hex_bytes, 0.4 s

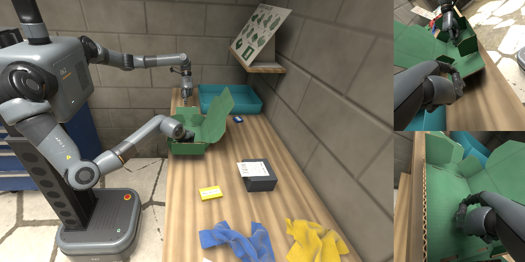R -29 654 752, 3 100 5, 53 -6 84, 0, tips 35 78 94, 30 110 121, 6 40 65, -13 38 59. L -45 577 1136, 0 100 -1, -25 1 97, 0, tips 36 -77 94, 30 -111 120, 6 -40 65, -13 -38 59. Base. Camera 662, 3 59 80, 100 -5 0

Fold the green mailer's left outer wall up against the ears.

800800800800800800FFF8008008007FF7F47FC8008008008008008007AD90F84B800800800FFF800800800800800800800800800800800800800800800
